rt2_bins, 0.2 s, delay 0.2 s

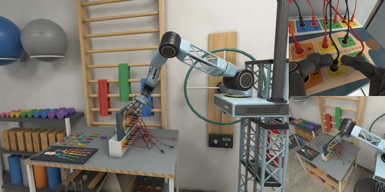R 771 -128 1046, 49 38 -79, -2 91 42, 14, tips 0 -20 158, 30 120 162, 0 18 160, -30 122 160. Camera 542 1211 1394, 10 -98 -15, -99 -10 -4

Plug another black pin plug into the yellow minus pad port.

0 126 128 130 128 128 128 231 128 128 128 128 128 128 128 128 128 128 128 128
